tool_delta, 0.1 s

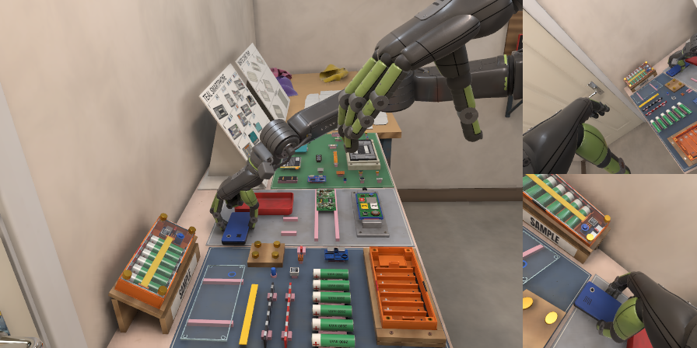R -91 504 835, 0 100 -1, -99 0 12, 46, tips 15 17 124, 23 78 125, 6 78 125, -9 40 59, -21 39 53. L 139 154 411, 0 100 0, 99 0 -12, 96, tips 15 12 123, 21 -106 124, 4 -106 125, -13 -107 122, -28 -104 102. Base. Camera 1368, -3 42 91, 100 7 0

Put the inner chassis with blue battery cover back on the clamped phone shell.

R498492476500500500485t502525494i499486498m500487497r500501498l500501499 L500500500 B500500500
